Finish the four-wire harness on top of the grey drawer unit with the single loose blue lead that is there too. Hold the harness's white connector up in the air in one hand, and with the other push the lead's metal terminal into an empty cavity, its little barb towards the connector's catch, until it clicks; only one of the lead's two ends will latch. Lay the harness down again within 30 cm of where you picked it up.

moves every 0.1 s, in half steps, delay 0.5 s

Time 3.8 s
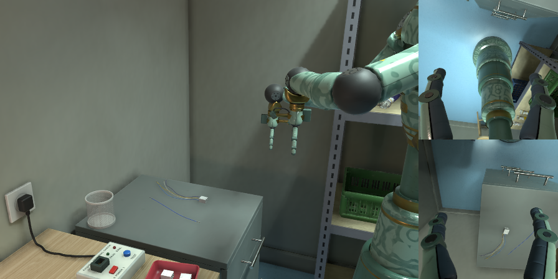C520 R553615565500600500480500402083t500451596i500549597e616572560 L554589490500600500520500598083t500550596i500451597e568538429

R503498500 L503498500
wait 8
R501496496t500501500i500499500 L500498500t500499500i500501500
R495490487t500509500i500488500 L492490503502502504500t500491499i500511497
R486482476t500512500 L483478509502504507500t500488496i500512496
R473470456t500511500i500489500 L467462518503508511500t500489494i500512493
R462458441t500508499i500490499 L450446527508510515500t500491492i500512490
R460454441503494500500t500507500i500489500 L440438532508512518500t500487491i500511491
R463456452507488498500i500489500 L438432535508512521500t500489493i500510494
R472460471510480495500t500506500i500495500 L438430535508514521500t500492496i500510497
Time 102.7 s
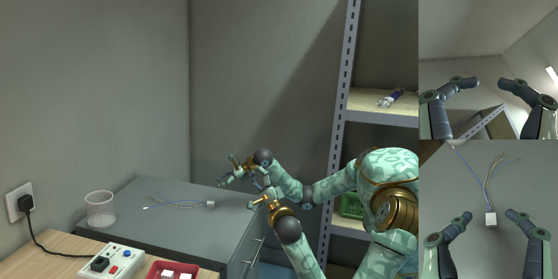C520 R508647551416554502502500600034t500478596i500523597e588667562 L527601478454431557525429434017t500514584i500486584e582677431

hold
hold
hold
hold
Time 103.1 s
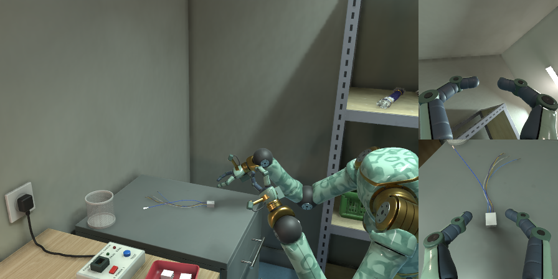C520 R508647551416554501502500600034t500478596i500523597e588667562 L527601478454431557525429434017t500514584i500486584e582677431

hold
hold
hold
hold
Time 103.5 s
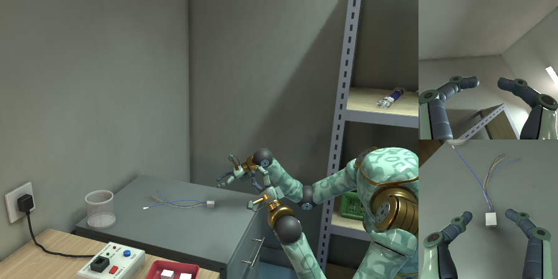C520 R508647551416554501502500600034t500478596i500523597e588667562 L527601478454431557525429434017t500514584i500486584e582677431

done
